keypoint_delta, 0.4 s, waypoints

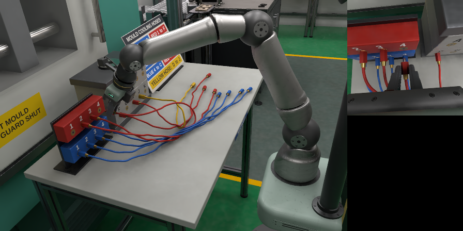R -244 516 905, -46 86 20, 40 0 92, 16. Base. Camera 664, -4 52 85, 100 8 0

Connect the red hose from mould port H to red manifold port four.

R495500502507500514494500485
